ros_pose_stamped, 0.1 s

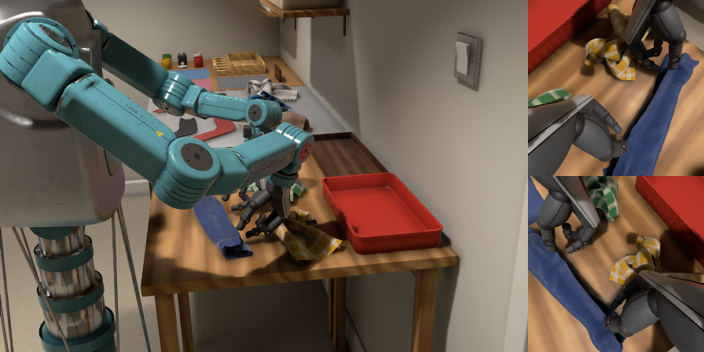R 402 -129 37, -79 -1 -62, 60 26 -76, 6, tips 15 32 124, 15 62 125, 6 44 74. L 392 30 34, -79 0 -62, -60 25 76, 6, tips 15 -31 124, 16 -62 125, 6 -44 75. Base. Camera 240 -1253 603, 17 92 -37, 98 -19 -3
right_pose: {position: {x: 0.4019, y: -0.1288, z: 0.0367}, orientation: {x: -0.546, y: -0.715, z: 0.268, w: 0.344}}
right_gripper: {position: 0.0060}
right_thumb: {thumb_x: 0.0150, thumb_y: 0.0319, thumb_z: 0.1243}
right_index: {index_x: 0.0153, index_y: 0.0622, index_z: 0.1253}
right_middle: {middle_x: 0.0062, middle_y: 0.0437, middle_z: 0.0744}
left_pose: {position: {x: 0.3918, y: 0.0296, z: 0.0341}, orientation: {x: 0.549, y: -0.712, z: -0.266, w: 0.347}}
left_gripper: {position: 0.0065}
left_thumb: {thumb_x: 0.0151, thumb_y: -0.0313, thumb_z: 0.1241}
left_index: {index_x: 0.0155, index_y: -0.0616, index_z: 0.1252}
left_middle: {middle_x: 0.0065, middle_y: -0.0438, middle_z: 0.0745}
base: {forward: 0.0000, left: 0.0000, turn_left: 0.000}

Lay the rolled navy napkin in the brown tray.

right_pose: {position: {x: 0.4080, y: -0.1288, z: 0.0444}, orientation: {x: -0.559, y: -0.732, z: 0.239, w: 0.307}}
right_gripper: {position: 0.0061}
right_thumb: {thumb_x: 0.0149, thumb_y: 0.0319, thumb_z: 0.1243}
right_index: {index_x: 0.0147, index_y: 0.0621, index_z: 0.1252}
right_middle: {middle_x: 0.0061, middle_y: 0.0437, middle_z: 0.0745}
left_pose: {position: {x: 0.3980, y: 0.0296, z: 0.0418}, orientation: {x: 0.563, y: -0.729, z: -0.237, w: 0.309}}
left_gripper: {position: 0.0063}
left_thumb: {thumb_x: 0.0151, thumb_y: -0.0314, thumb_z: 0.1241}
left_index: {index_x: 0.0154, index_y: -0.0615, index_z: 0.1252}
left_middle: {middle_x: 0.0064, middle_y: -0.0439, middle_z: 0.0747}
base: {forward: 0.0000, left: 0.0001, turn_left: 0.000}
